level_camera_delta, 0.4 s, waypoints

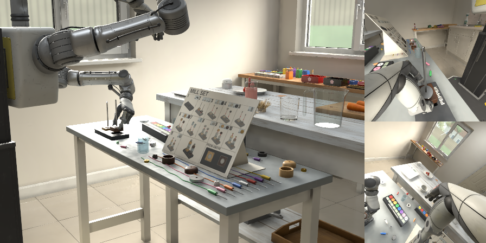R -154 54 1912, 0 100 0, 68 0 73, 104, tips 9 -10 133, 25 112 135, 7 113 135, -11 113 131. L -315 473 2055, -42 86 -30, -58 0 82, 29, tips 13 -19 134, 15 -80 135, 7 -49 67, -11 -47 60. Base. Camera 529, 0 22 98, 100 0 0

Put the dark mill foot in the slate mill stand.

R500500500500500500500 L504509505502499496485t502479496i504522495m500501501r500501500
